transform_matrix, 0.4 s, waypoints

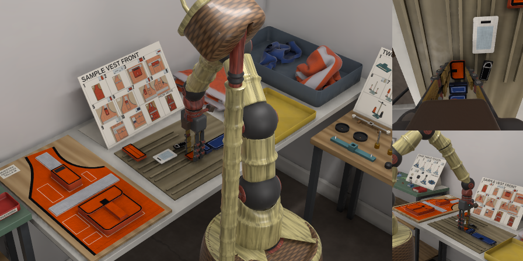R 503 -165 33, 0 0 -100, 100 -1 0, 41. Base. Camera -856 1086 1450, 60 -55 -58, -68 -74 1
matrix: 0.007 1.000 0.002 0.503 1.000 -0.007 0.000 -0.165 0.000 0.002 -1.000 0.033; gripper: 0.041
base: 0.000 0.000 0.000

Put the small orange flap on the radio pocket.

matrix: 0.004 1.000 0.010 0.519 1.000 -0.004 -0.001 -0.136 -0.001 0.010 -1.000 0.083; gripper: 0.031
